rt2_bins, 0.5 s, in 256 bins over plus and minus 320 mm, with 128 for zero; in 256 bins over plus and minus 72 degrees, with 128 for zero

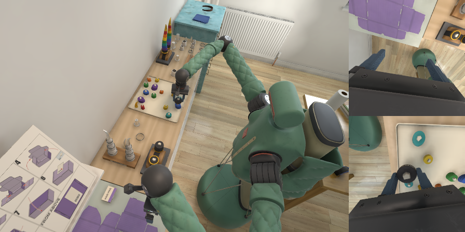R 601 -233 115, 0 -1 -100, 98 18 0, 50. L 544 524 349, 0 0 -100, 0 -100 0, 110. Base. Camera 502 733 1102, 7 -63 -77, -97 -23 10

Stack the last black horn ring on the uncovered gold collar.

0 131 183 141 127 128 120 162 128 128 128 128 128 128 0 128 128 128
